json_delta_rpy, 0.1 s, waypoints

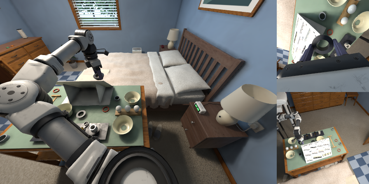R 761 262 306, 1 0 -100, -76 -64 -1, 65. Base. Head 0 45. Camera 251 0 658, 71 0 -71, 0 -100 0

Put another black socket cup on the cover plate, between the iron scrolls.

{"arm": {"position": {"x": -97.6, "y": 68.7, "z": -0.1}, "rotation": {"roll": -0.2, "pitch": 0.5, "yaw": 0.0}, "grip": 0.50}, "base": {"forward": 0.1, "left": -0.1, "turn_left": 0.0}, "head": {"pan": -0.3, "tilt": -0.1}}
